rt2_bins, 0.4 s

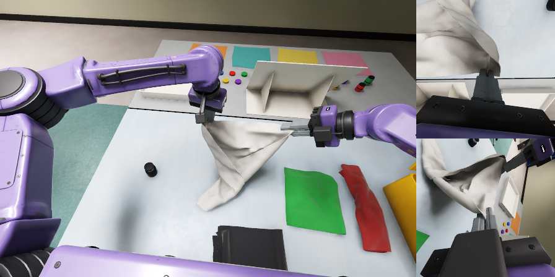R 475 -185 267, 30 76 -57, 43 42 80, 6. L 522 41 244, 18 -5 -98, 25 97 -1, 3. Base. Head 6 54. Camera 122 7 684, 58 6 -81, 10 -100 0

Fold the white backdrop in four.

0 156 136 154 128 120 132 255 140 148 161 127 120 144 243 128 128 128 128 128
